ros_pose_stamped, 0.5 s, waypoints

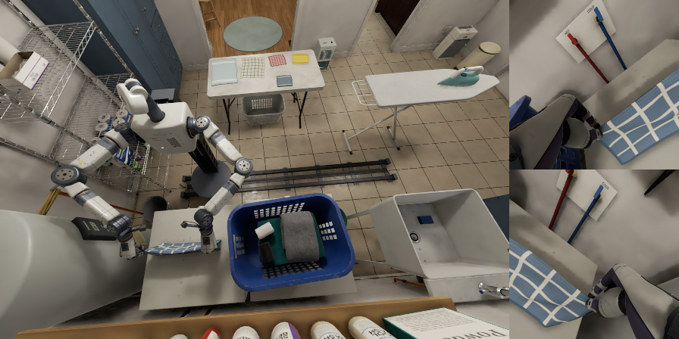R 709 -151 1009, 11 0 -99, 99 0 11, 0, tips 15 38 125, 17 53 126, 6 45 63, -10 43 56, -22 41 51. L 711 222 1009, 11 0 -99, -99 0 -11, 0, tips 15 -39 125, 17 -54 126, 7 -45 63, -10 -43 56, -22 -41 51. Base. Camera 717 501 2010, -40 -1 -92, 7 100 -4
right_pose: {position: {x: 0.7087, y: -0.1507, z: 1.0088}, orientation: {x: 0.707, y: 0.705, z: 0.039, w: 0.039}}
right_gripper: {position: 0.0000}
right_thumb: {thumb_x: 0.0153, thumb_y: 0.0382, thumb_z: 0.1255}
right_index: {index_x: 0.0167, index_y: 0.0527, index_z: 0.1260}
right_middle: {middle_x: 0.0065, middle_y: 0.0448, middle_z: 0.0626}
right_ring: {ring_x: -0.0099, ring_y: 0.0427, ring_z: 0.0561}
right_little: {little_x: -0.0218, little_y: 0.0415, little_z: 0.0510}
left_pose: {position: {x: 0.7107, y: 0.2216, z: 1.0092}, orientation: {x: -0.705, y: 0.707, z: -0.041, w: 0.041}}
left_gripper: {position: 0.0000}
left_thumb: {thumb_x: 0.0155, thumb_y: -0.0388, thumb_z: 0.1252}
left_index: {index_x: 0.0167, index_y: -0.0537, index_z: 0.1263}
left_middle: {middle_x: 0.0067, middle_y: -0.0450, middle_z: 0.0627}
left_ring: {ring_x: -0.0099, ring_y: -0.0432, ring_z: 0.0558}
left_little: {little_x: -0.0217, little_y: -0.0414, little_z: 0.0510}
base: {forward: 0.0000, left: 0.0000, turn_left: 0.000}

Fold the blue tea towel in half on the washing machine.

right_pose: {position: {x: 0.7291, y: -0.1458, z: 1.0268}, orientation: {x: 0.702, y: 0.709, z: 0.049, w: 0.050}}
right_thumb: {thumb_x: 0.0188, thumb_y: 0.0708, thumb_z: 0.1105}
right_index: {index_x: 0.0232, index_y: 0.0215, index_z: 0.1101}
right_middle: {middle_x: 0.0065, middle_y: 0.0448, middle_z: 0.0625}
right_ring: {ring_x: -0.0100, ring_y: 0.0429, ring_z: 0.0560}
right_little: {little_x: -0.0215, little_y: 0.0415, little_z: 0.0509}
left_pose: {position: {x: 0.7274, y: 0.2261, z: 1.0279}, orientation: {x: -0.706, y: 0.705, z: -0.044, w: 0.045}}
left_thumb: {thumb_x: 0.0181, thumb_y: -0.0699, thumb_z: 0.1106}
left_index: {index_x: 0.0221, index_y: -0.0224, index_z: 0.1104}
left_middle: {middle_x: 0.0067, middle_y: -0.0450, middle_z: 0.0626}
left_ring: {ring_x: -0.0100, ring_y: -0.0435, ring_z: 0.0556}
left_little: {little_x: -0.0210, little_y: -0.0406, little_z: 0.0517}
base: {forward: 0.0001, left: 0.0000, turn_left: 0.000}
